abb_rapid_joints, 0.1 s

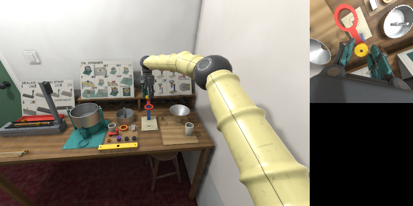R joints 113 -2 45 47 -41 -78 -108, 967 61 224, 0 0 -100, 62 78 0, 46. Torso joints 601. Camera 140 1 666, 85 1 -52, 1 -100 0
MoveAbsJ [113.5,-1.7,45.5,46.9,-41.4,-78.1,-108.0], vmax, fine, tool0;
g_MoveTo 46.3;
Set_torso [601.0];

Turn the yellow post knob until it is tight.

MoveAbsJ [112.4,-0.8,48.7,47.0,-44.8,-79.0,-124.9], vmax, fine, tool0;
